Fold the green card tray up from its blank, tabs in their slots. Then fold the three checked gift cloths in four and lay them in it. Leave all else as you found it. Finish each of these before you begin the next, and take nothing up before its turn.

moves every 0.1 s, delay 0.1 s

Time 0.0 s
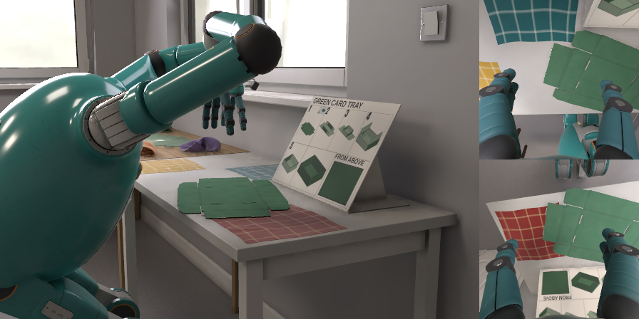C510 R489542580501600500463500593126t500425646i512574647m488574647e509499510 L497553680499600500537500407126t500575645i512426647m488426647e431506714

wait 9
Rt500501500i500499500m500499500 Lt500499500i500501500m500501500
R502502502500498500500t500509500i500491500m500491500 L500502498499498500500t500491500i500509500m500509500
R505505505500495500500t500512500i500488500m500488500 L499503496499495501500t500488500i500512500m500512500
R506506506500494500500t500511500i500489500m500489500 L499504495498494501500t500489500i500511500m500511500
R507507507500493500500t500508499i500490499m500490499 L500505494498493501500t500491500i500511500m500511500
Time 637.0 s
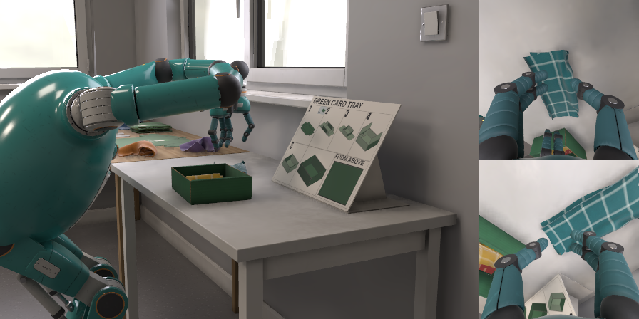C510 R484569697500600500543500590034t500474645i512525647m488525646e491523624 L497571736498600500597502474034t500526645i512475646m488475647e429512764

R498499500500498500500 L493500497500504499500
L497500499
R500500500
hold
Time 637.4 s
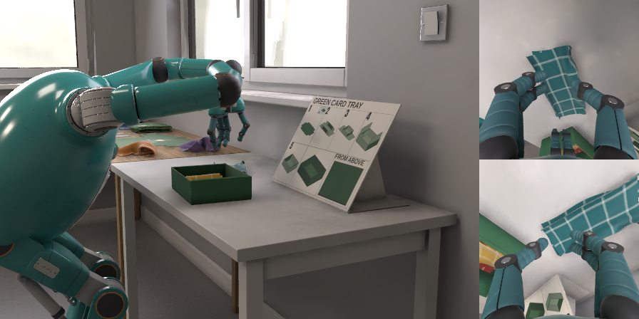C510 R483568697500600500539500592034t500474645i512525647m488525646e491523624 L494571735500600501595500468034t500526645i512475646m488475647e426511767

hold
B500503495
B499509484
B497516470
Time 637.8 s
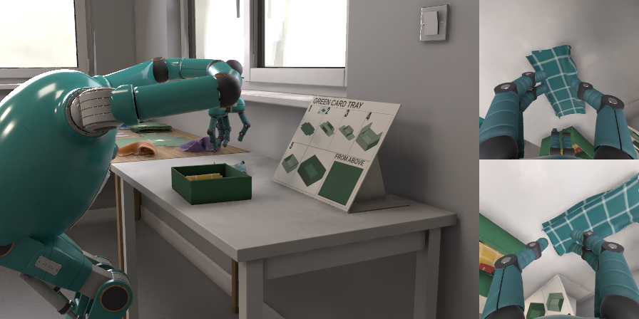C510 R484568696500600500540500591034t500474645i512525647m488525646e490523624 L495571734500600500595500467034t500526645i512475646m488475647e427511767

B496523458
B496528449
B496532443
B496533441
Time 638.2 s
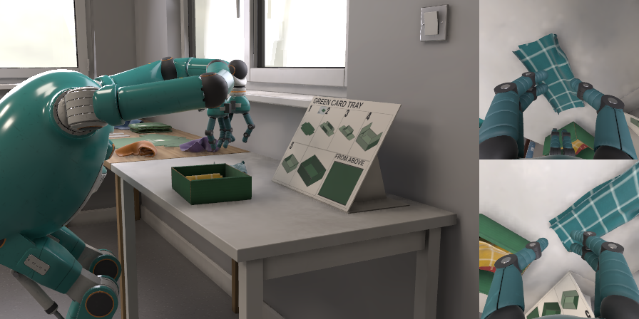C510 R483568690500600500552500585034t500474645i512525647m488525646e482523617 L499571725500600500589500455034t500526645i512475646m488475647e435511767

B496531443
B496527449
B497522459
B498515472
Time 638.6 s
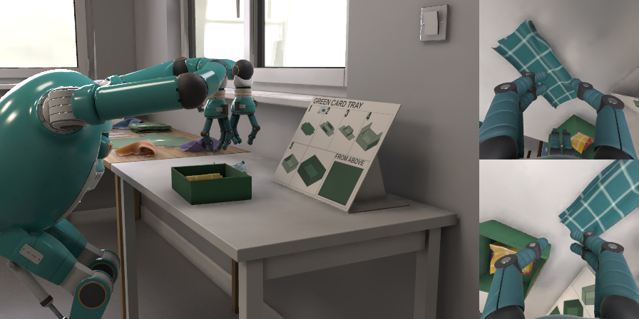C510 R482568682500600500565500576034t500474645i512525647m488525646e468523610 L504571714500600500581500441034t500526645i512475646m488475647e448511766

B499507487
hold
hold
hold
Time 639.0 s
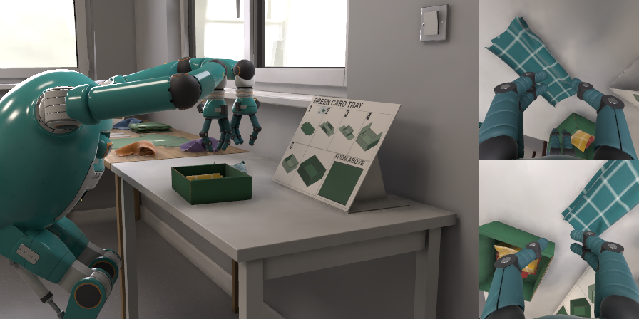C510 R482568680500600500568500573034t500474645i512525647m488525646e464523609 L505571712500600500579500438034t500526645i512475646m488475647e452511765

hold
R499500504500498500500t500502500i500498500m500499500 L500500501500503500500t500499500i500501500m500501500
R497500507500495500500m500498500 L500500500500505500500m500502500
R496500510500494499500t500506498i500495499m500496499 L500501501500507501500t500495499i500504499m500504499
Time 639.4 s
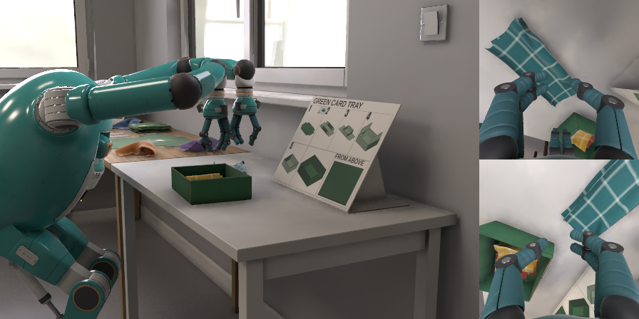C510 R482568681500600500567500575033t500475645i512524647m488525646e464523609 L505571712500600500577500436033t500526645i512475646m488475647e452511765

R496501511500493499500t500502500i500499500m500499500 L500501501500508501500t500499500i500501500m500501500
R496501512499492499500t500499500m500499500 L500502501499509500500t500496499i500503499m500503499
R496501513499492499500t500498501 L501502501499509500500t500501501i500500501m500499501
R497502514500491499500 L500502502500510501500
